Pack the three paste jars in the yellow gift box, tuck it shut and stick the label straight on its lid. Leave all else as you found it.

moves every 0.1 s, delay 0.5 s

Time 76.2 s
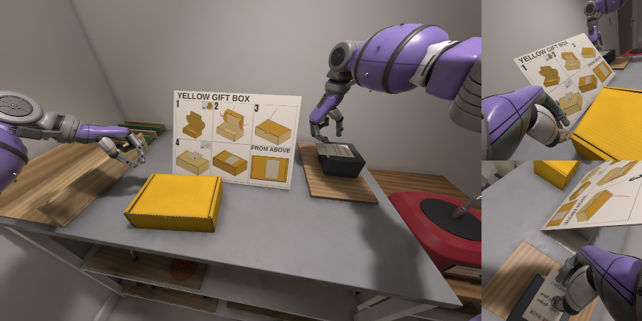C537 R575569371557582490419558513024t515527624i523567625m506566625r490540566e585516305 L425574343532595496439517422004t515463625i524443625m506444625r490460566e395555258 E483538

R497519503
R503517501
R507513499t500503500i500498500m500498500
R512507498i500499500m500499500
R514503498t501508498i500497499m500497499r500500498
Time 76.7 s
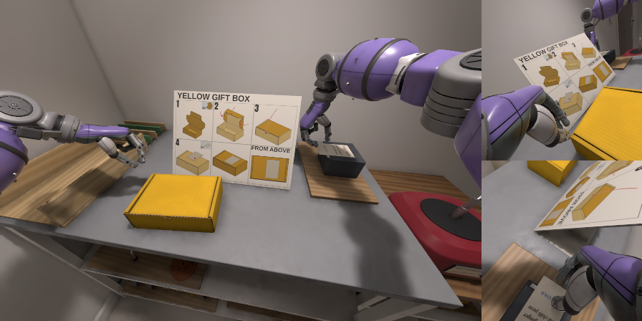C537 R568578375557582490419558513024t515527624i523567625m506566625r490540566e578520310 L425574343532595496439517422004t515463625i524443625m506444625r490460566e396555258 E483538

R507499499t500503500i500496500m500496500r500500499
R499498500t500502501
R494498501t499501501i500497501m500497501r500500501
R494498501t500503500i500496500m500496500
R495498501t500505500i500495500m500495500
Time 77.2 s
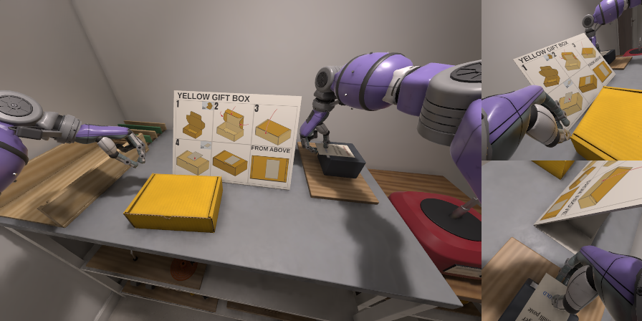C537 R572583375557582490419558513020t515530624i523565625m506565625r490540566e580522309 L425574343532595496439517422004t515463625i524443625m506444625r490460566e395555258 E483538

R495498501t500505500i500495500m500495500
Rt500504500i500495500m500495500
R498499500t500500499i500494500m500495500
Rt500504499i500498500m500499500
Rt501512496i499496498m500497498r500500498
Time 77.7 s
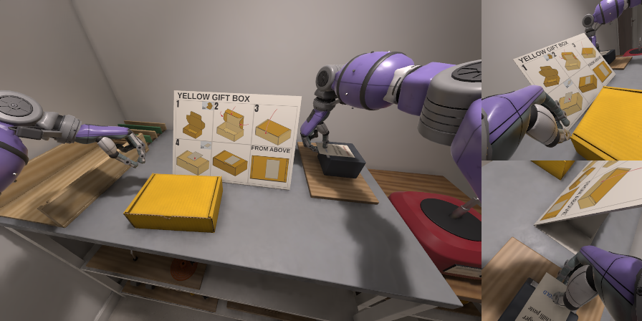C537 R571582375557582490419558513009t515535624i523559625m506559625r490540566e580522309 L425574343532595496439517422004t515463625i524443625m506444625r490460566e395555258 E483538

Rt502520493i498494496m499494496r500500497
Rt502523491i498491496m499492495r500500497
R501499500t502521491r500500497
R505494499t503520492m500492496r500500497
R511487498r500500497
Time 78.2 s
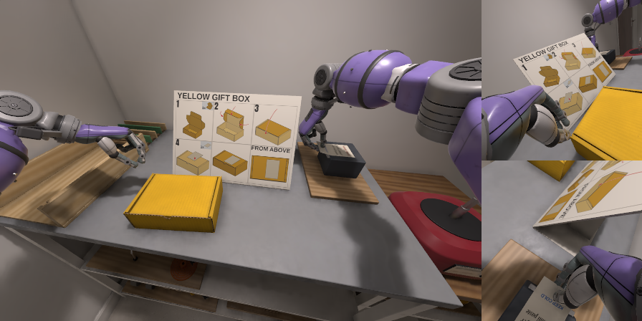C537 R570582375557582490419558513002t515537625i524554626m506554626r490540566e579522310 L425574343532595496439517422004t515463625i524443625m506444625r490460566e395555258 E483538

R517482497r500500497
R521478497i498492496m499492496r500501497
R523471496
R524464495500499500500
R519458490501497500500i499493497r500501498
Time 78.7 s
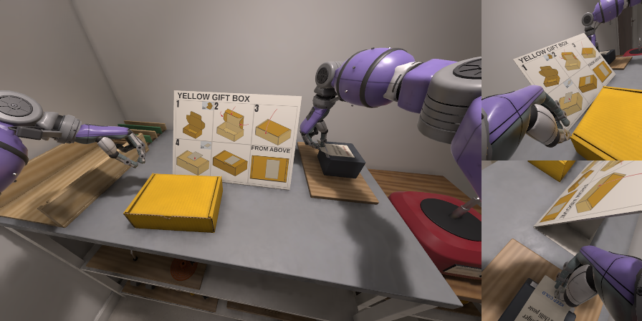C537 R572579375557582490419558513000t515542623i523552625m506553624r490540560e580521309 L425574343532595496439517422004t515463625i524443625m506444625r490460566e396555258 E483538

R511458483502495499500
R497472473503491499500
R485489465504488499500
R478498459505485499500e538511473
R473500454505483500500e536520473
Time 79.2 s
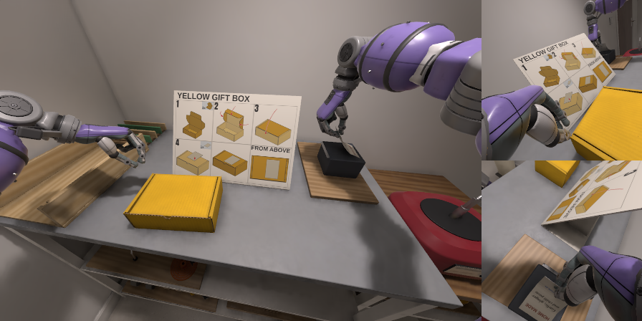C537 R583563372557582492419557512000t515542624i523552624m506552624r490542557e585515305 L425574343532595496439517422004t515463625i524443625m506444625r490460566e395555258 E483538

R472500453506482500500e528520478
R469501452506481499500e522518481
R466503455506481498500e514513487
R462504458506481498500
R458505463505480498500
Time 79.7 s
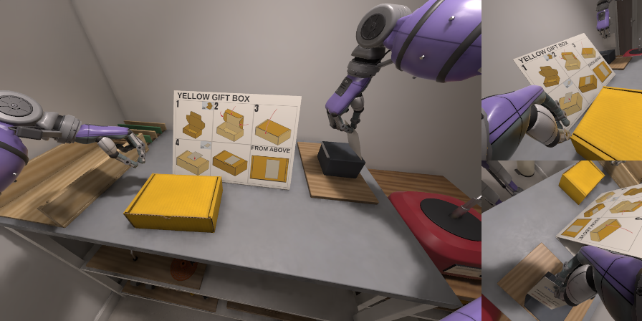C537 R576555355558581512419558498000t516542624i524552624m506552624r490542556e603515291 L425574343532595496439517422004t515463625i524443625m506444625r490460566e395555258 E483538

R454506468505480497500
R452508474506480497500
R450508480506481497500
R447509484506481496500
R446509487506481496500
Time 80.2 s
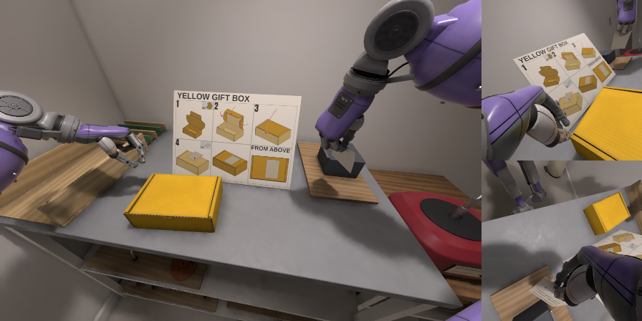C537 R559556335552576539424562481000t516542624i524552624m506552624r490542556e610521285 L425574343532595496439517422004t515463625i524443625m506444625r490460566e395555258 E483538

R446508489507481496500
R447508491507481495500
R447507493507482494500
R448507496506482494500
R447506498506482494500e445491518
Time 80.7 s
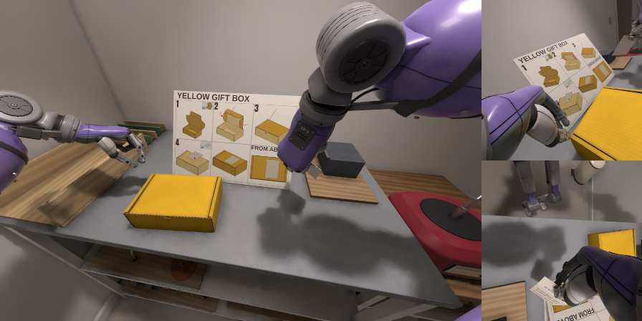C537 R534559324540566563439571464000t516542624i524552624m506552624r490542556e601516293 L425574343532595496439517422004t515463625i524443625m506444625r490460566e395555258 E483538

R448506499507483494500e445489512
R448505500508483493500t501519492m499493497r500501500
R448505502507483492500
R448505503507483492500
R448505503507483493500
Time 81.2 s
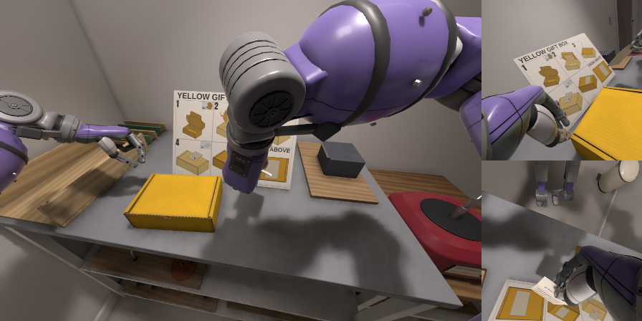C537 R505562321522554581460581457000t516542624i524552624m506552624r490542556e575510308 L425574343532595496439517422004t515463625i524443625m506444625r490460566e396555258 E483538

R449505503507483493500
R451504503507484493500e456499492
R455504503507485494500
R464503503506488495500
R476502502504491496500
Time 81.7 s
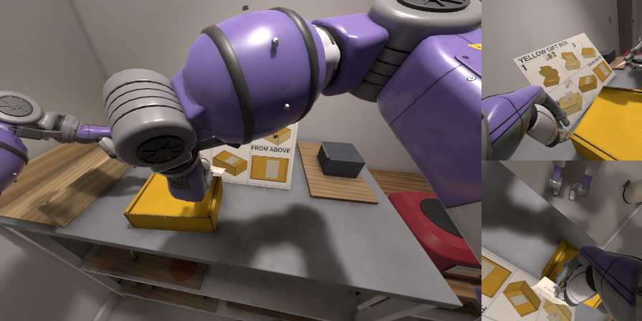C537 R477565322503541591485590460000t515542624i524552624m505552624r490543556e546507312 L425574343532595496439517422004t515463625i524443625m506444625r490460566e395555258 E483538

R489501501
hold
hold
hold
B499502497
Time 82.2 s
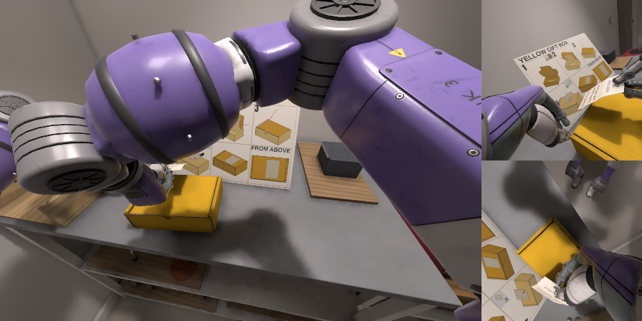C537 R453566324483531593506595469000t515542624i524552624m505552624r490543556e523508308 L425574343532595496439517422004t515463625i524443625m506444625r490460566e396555258 E483538

B495507490
B489515480
B483523470
B479529462
B477533457
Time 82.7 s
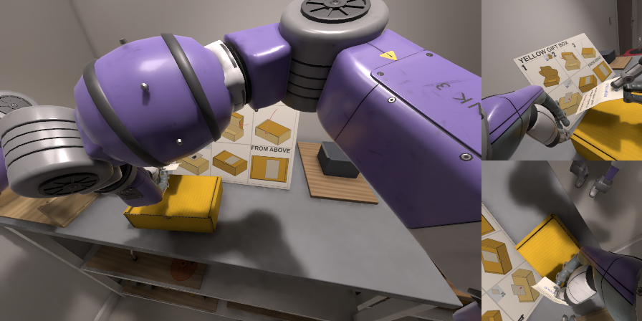C537 R452566324482531593506595470000t515542624i524552624m505552624r490543556e522508308 L425574343532595496439517422004t515463625i524443625m506444625r490460566e395555258 E483538

B477535455
B477534455
B479531459
B482525466
R501500501 B487518475
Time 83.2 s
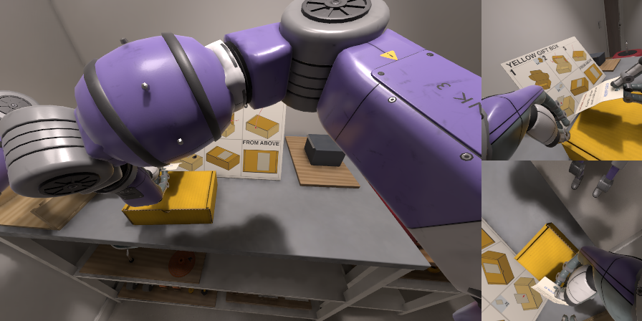C537 R452566324482531593506595470000t515542624i524552624m505552624r490543556e522508310 L425574343532595496439517422004t515463625i524443625m506444625r490460566e396555258 E483538

B493510486
hold
hold
hold
hold
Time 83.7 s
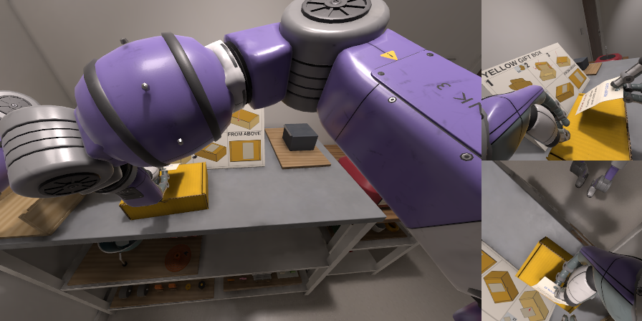C537 R452566324482531593506595470000t515542624i524552624m505552624r490543556e522508309 L425574343532595496439517422004t515463625i524443625m506444625r490460566e396555258 E483538

hold
hold
hold
R500506502499500500500
R499512504498499500500
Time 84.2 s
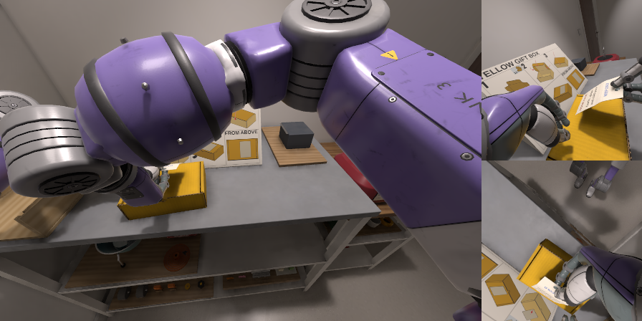C537 R452566324482531593506595470000t515542624i524552624m505552624r490543556e522508308 L425574343532595496439517422004t515463625i524443625m506444625r490460566e395555258 E483538

R499515506497499499500
R499515506497499499500 L502500501
R500515506497499500500 L509503505
R500515506497499500500 L518505510
R500515505497499500500 L525507514
R499514505497499500500 L528508516500501500500
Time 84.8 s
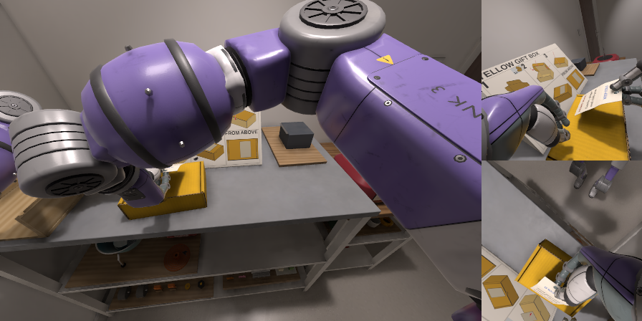C537 R452570325481533593507595468000t515542624i524552624m505552624r490543556e522511309 L425574343532595496439517422004t515463625i524443625m506444625r490460566e395555258 E483538

R499512504 L528509516
R500510503499500499500 L526510515
R500510502 L522513510
R499510502499500500500 L517516506
R499506501 L512515503
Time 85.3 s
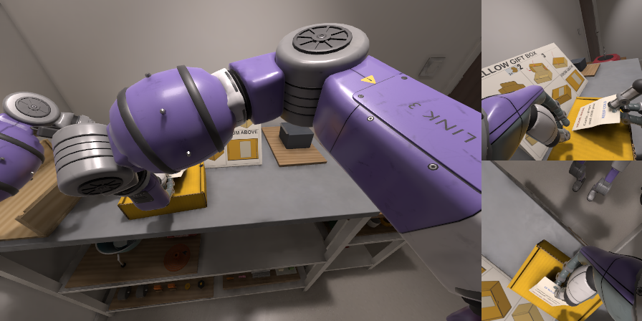C537 R451577328480537591508593464000t515542624i524552624m505552624r490543556e523515310 L432576346532595496439517422004t515463625i524443625m506444625r490460566e398556261 E483538

R500502500 L507513502
L503510501
L500508500
L500507500t499501500
hold
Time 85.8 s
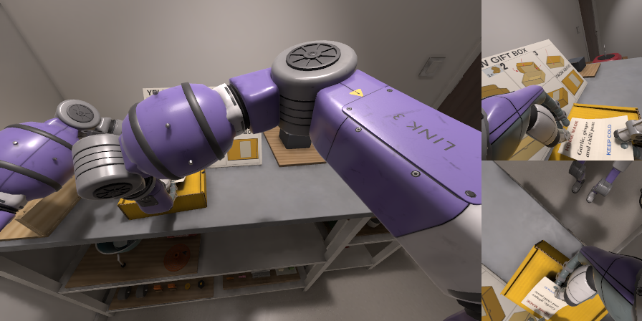C537 R451583329480540590509592461000t515542624i524552624m505552624r490543556e522519311 L444582353532595495439517423004t515462625i524443625m506444625r490460566e405559267 E483538

Lt498502500
Lt498502500
Rt500515494i498494498m500495498
R500500500t500505498i499498499m500498499 Lt497503501
R500499501t500499500i500501500m500501500
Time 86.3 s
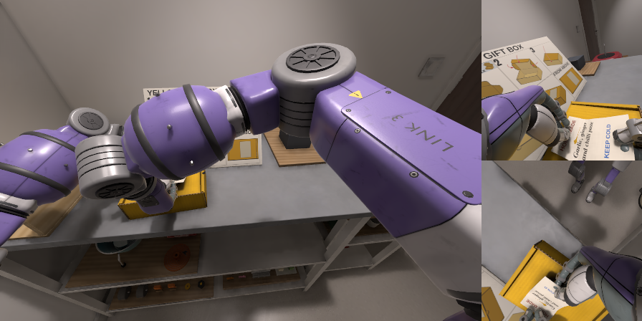C537 R451583330480540590508592461000t515541624i524552624m505552624r490543556e523519312 L446585354532595496439518423003t516461624i524443625m506444625r490460566e406561268 E483538

R500499501t500499500m500502500 L500507500
Rt500499500i501502500m500502500
Rt500498500i500502500m500503500 Lt496504501
Rt500494500i500506500m500507500r500499502
Rt500493500i500507500m500510500r500499505
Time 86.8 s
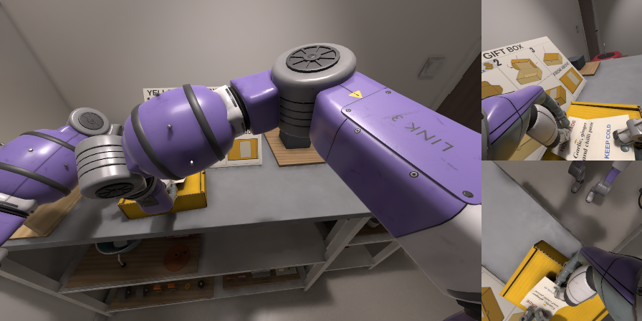C537 R451583330480540590508592461000t515541624i523552624m505552624r490543556e523519312 L446585354532595496439518423003t516462624i524443625m506444625r490460566e406561268 E483538

R500501500i500505501m501511501r500497506
Ri500503501m501511502r500498506 L500508501t496505501
Rm502512502r500499505 Lt495505501
Rt500499500i500501500m502513502
Rt500498500i500502500m502514502r500500502
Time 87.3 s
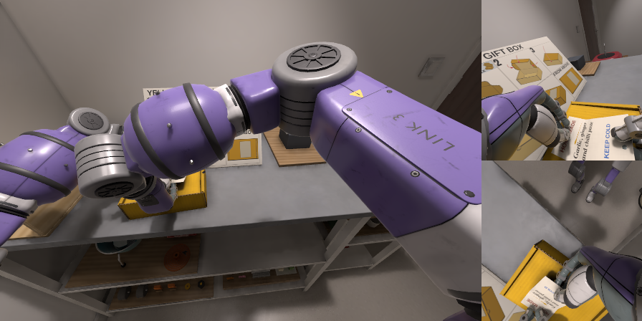C537 R451582330480540590508592461003t515537624i524556624m505554624r490543556e523519312 L446585353532595496439518423003t516462624i524443625m506444625r490460566e406561267 E483538

Ri500501500m501514503
Rm501514503
Rm501515503 Lt494506502
Rm501515503
Rm501516504
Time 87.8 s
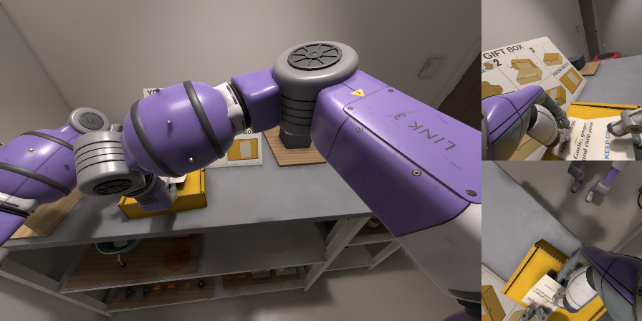C537 R451581330480540590508592461013t515532624i524562625m506559623r490540565e523519312 L446585354532595496439518423003t516462624i524443625m506444625r490460566e406561268 E483538

Rm501516504
Rm501516504
Rm501516503
Rm501516503 Lt494507500
hold
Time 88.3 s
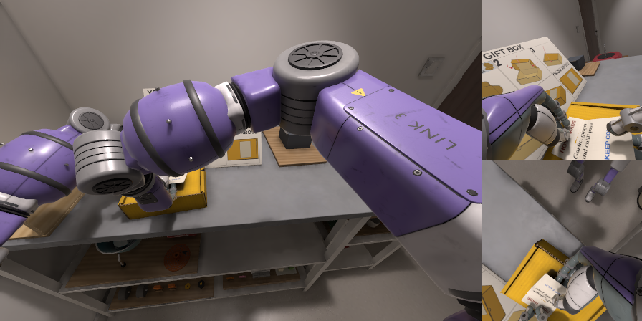C537 R451581330480540589508592461016t515530624i524563625m506560624r490540566e523519312 L446585354532595496439518423003t516462625i524443625m506444625r490460566e406561268 E483538

R502505496m501516503
R503505491m501517503 Lt494507501
R503504487
R503503486t500498500i500502500m501518502 Lt493507501
R509499487t500493500i500508500m501523501e503492499
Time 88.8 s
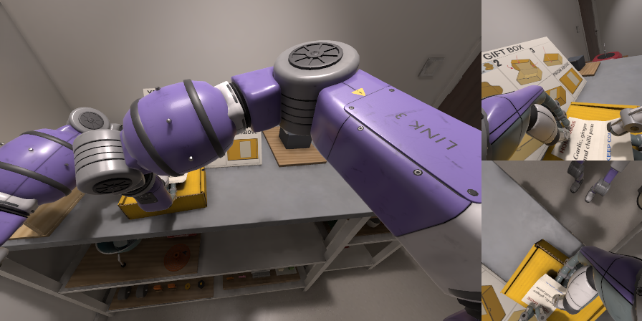C537 R451581330480540589508592461017t515530624i524563625m506562625r490540566e523519312 L446585354532595496439518423003t515462625i524443625m506444625r490460566e406561268 E483538

R517494490t500487500i500513500m501529499
R527486497t500484500i500516500m500527496
R535480501t500483500i500517500m499510498 Lt494507502
R542479505t500482500i500517500m499502500
R548480509t500482500i500517500m499502501e550485501
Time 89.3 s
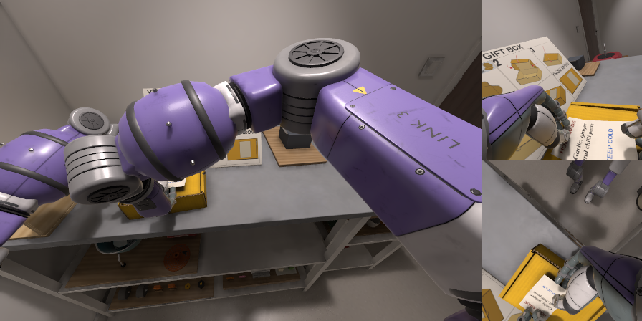C537 R452581326480540590508592461019t515530624i524563625m507565625r490540566e523518311 L446585354532595496439518423004t515462624i524443625m506444625r490460566e406561268 E483538

R550482513t501483499i500516499m500508501e555487498
R550483514t501487499i500512499m500509501e556491495 Lt493508501
R547484514e556496493
R545484514e553497489 Lt494508501
R540487513m500501500 L499509500
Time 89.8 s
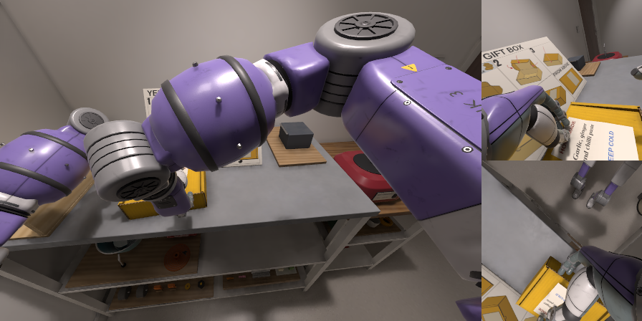C537 R467574323480540590508592461070t515507624i524588625m507596624r490540566e537511313 L446585354532595496439518423004t515462624i524443625m506444625r490460566e406561268 E483538

R533490510
R520494507
hold
hold
hold
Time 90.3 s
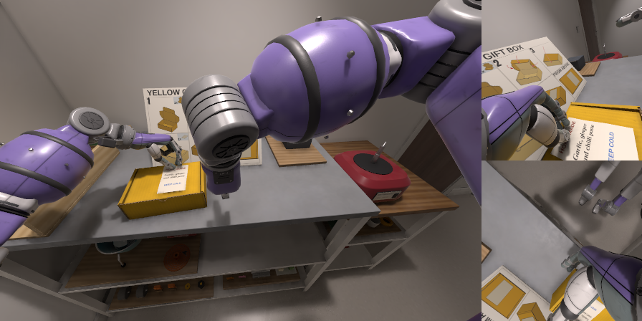C537 R494563330479540589508592461096t515488623i524606624m506606626r490540566e571507309 L446585354532595496439518423004t515463624i524443625m506444625r490460566e406561268 E483538

hold
hold
hold
R499501503
Lt495508502
